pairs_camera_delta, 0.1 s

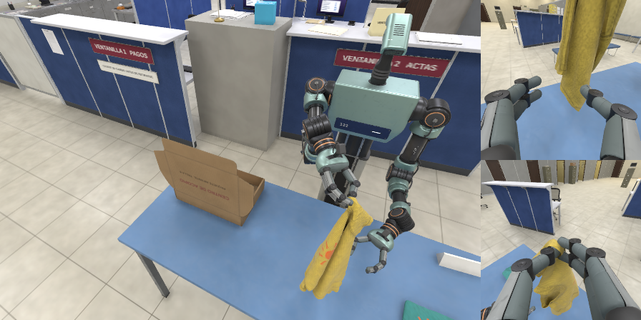R 277 105 640, 20 87 -46, -98 14 -17, 0, tips 0 -7 146, 12 3 147, -12 1 146. L 436 365 899, -78 58 -23, -58 -54 61, 60, tips 0 39 145, 12 -38 147, -12 -38 146. Base. Camera 1122, -2 -74 -67

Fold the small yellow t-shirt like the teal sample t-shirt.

R: position x=+0 y=-1 z=+0 rotation rx=-0.1 ry=+0.0 rz=+0.0 grip=+1 thumb thumb_x=+0 thumb_y=+32 thumb_z=-22 index index_x=+0 index_y=-27 index_z=-17 middle middle_x=+0 middle_y=-24 middle_z=-14 | L: position x=+0 y=+0 z=+0 grip=+1 thumb thumb_x=+0 thumb_y=+0 thumb_z=+0 index index_x=+0 index_y=+0 index_z=+0 middle middle_x=+0 middle_y=+0 middle_z=+0 | base forward=+0 left=+0 turn_left=+0.0
